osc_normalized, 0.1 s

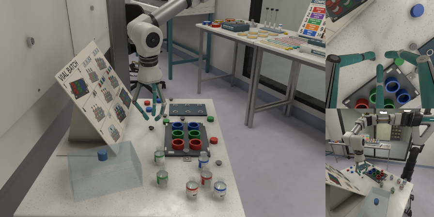R 468 -495 47, -5 -8 -100, -100 -2 5, 24, tips 0 -18 200, 16 9 200, -16 10 200. Base. Camera 709 395 536, -27 -85 -45, -95 31 -1

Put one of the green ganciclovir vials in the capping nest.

[-0.002, 0.000, 0.003, 0.014, -0.005, 0.001, 0.72, 0.000, 0.000, 0.000, 0.000, 0.000, 0.000, 0.000, 0.000, 0.000, 0.000, 0.000, 0.000]
